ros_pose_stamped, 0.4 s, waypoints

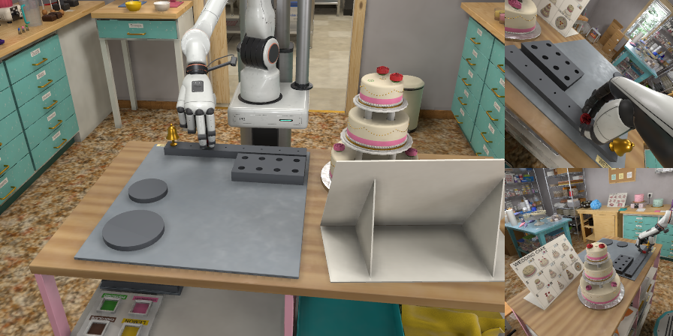R 495 -116 57, -1 0 -100, 99 17 -1, 23, tips 21 44 177, 33 89 178, 9 89 178, -14 57 88, -30 57 79. Base. Camera 1763 181 694, -86 -11 -50, -12 99 -2
pose: {position: {x: 0.4952, y: -0.1165, z: 0.0568}, orientation: {x: -0.645, y: -0.764, z: 0.002, w: 0.003}}
gripper: {position: 0.0234}
thumb: {thumb_x: 0.0215, thumb_y: 0.0444, thumb_z: 0.1767}
index: {index_x: 0.0334, index_y: 0.0894, index_z: 0.1778}
middle: {middle_x: 0.0090, middle_y: 0.0888, middle_z: 0.1780}
ring: {ring_x: -0.0138, ring_y: 0.0572, ring_z: 0.0878}
little: {little_x: -0.0296, little_y: 0.0566, little_z: 0.0792}
base: {forward: 0.0000, left: 0.0000, turn_left: 0.000}

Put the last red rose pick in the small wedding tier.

pose: {position: {x: 0.4956, y: -0.1165, z: 0.0604}, orientation: {x: -0.645, y: -0.764, z: 0.002, w: 0.003}}
gripper: {position: 0.0088}
thumb: {thumb_x: 0.0216, thumb_y: 0.0512, thumb_z: 0.1753}
index: {index_x: 0.0328, index_y: 0.0859, index_z: 0.1769}
middle: {middle_x: 0.0090, middle_y: 0.0851, middle_z: 0.1764}
ring: {ring_x: -0.0138, ring_y: 0.0584, ring_z: 0.0815}
little: {little_x: -0.0301, little_y: 0.0584, little_z: 0.0744}
base: {forward: -0.0001, left: 0.0000, turn_left: 0.000}
